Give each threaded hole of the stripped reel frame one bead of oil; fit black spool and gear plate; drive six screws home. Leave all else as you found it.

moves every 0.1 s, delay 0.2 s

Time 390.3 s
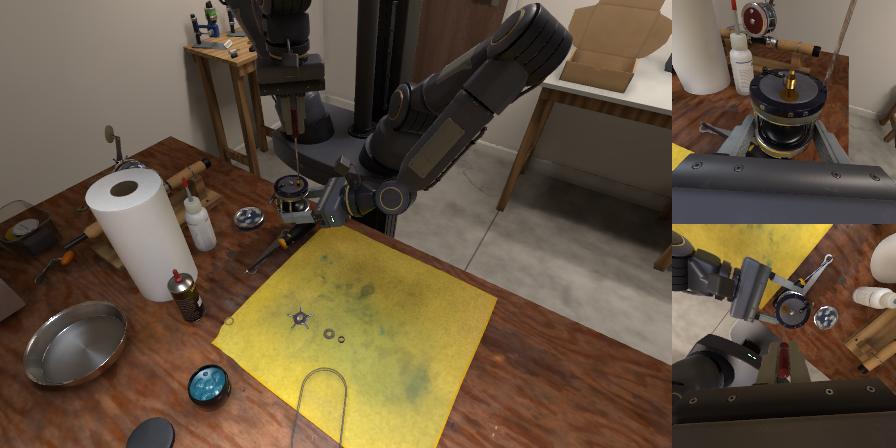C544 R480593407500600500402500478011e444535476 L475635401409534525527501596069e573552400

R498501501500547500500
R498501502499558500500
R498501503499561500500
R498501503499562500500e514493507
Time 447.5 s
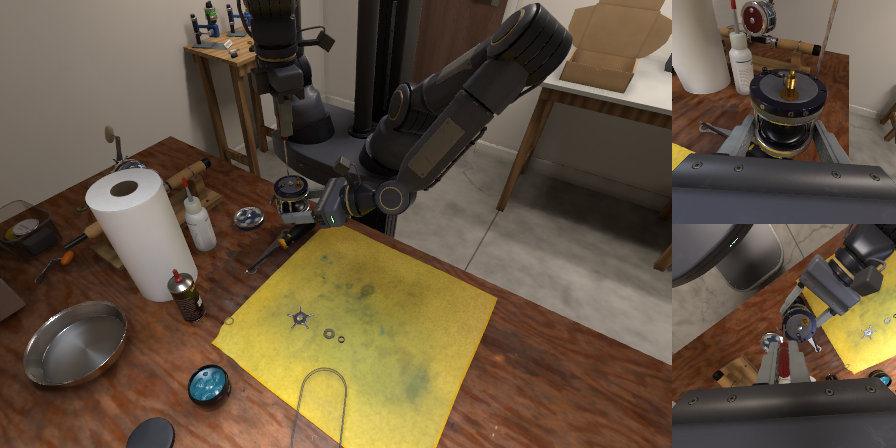C544 R475594409500600499534499406011e470527487 L475635401410534525527501596069e573552400

R500501500500560499500
R499501500500560499500
R499501500500562500500e523506496
R499501501500561500500
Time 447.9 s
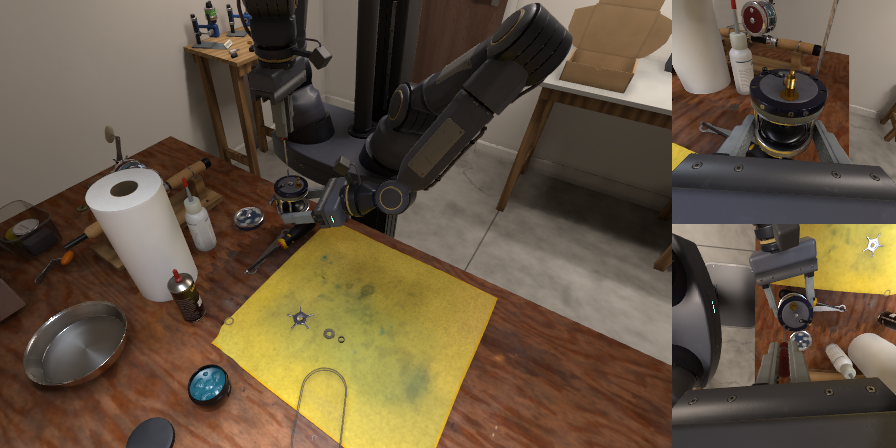C544 R475594408500600500448500414011e477528487 L475635401410534525527501596069e573552400

R499501501500557500500
R499498501500536500500
R500495501500509500500
R501495502499477500500
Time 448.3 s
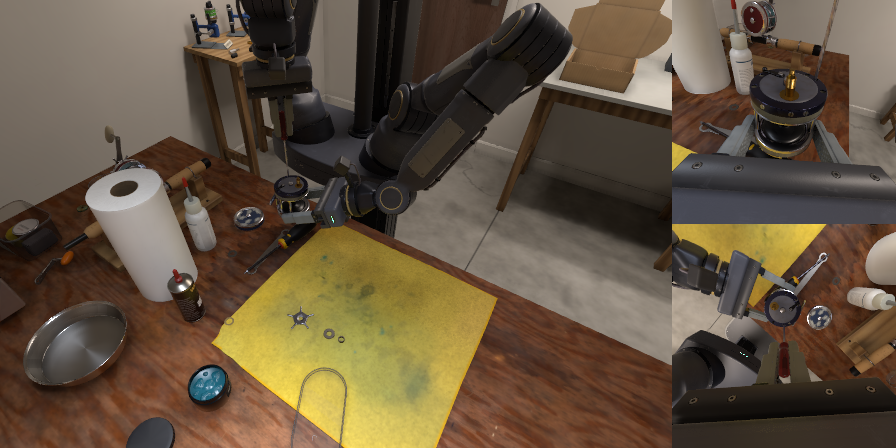C544 R475594408500600500402500481011e485531485 L475635401409534525527501596069e573552400

R501497503499453500500
R500499503500442500500
R500499503500441500500
R501499503500440500500
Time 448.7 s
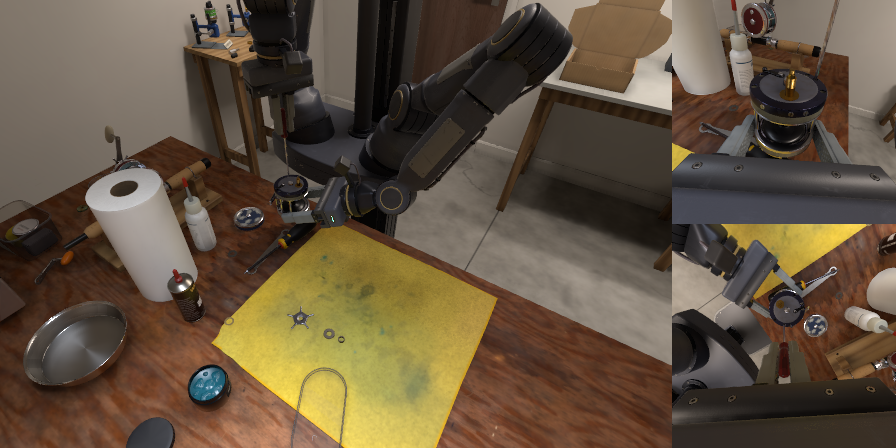C544 R475593408500600500418500442011e483530486 L475634401409534525527501596069e573552400

R501499503500440500500
R500499503500440500500e485498500
R499499503500440500500
R499500503500440500500
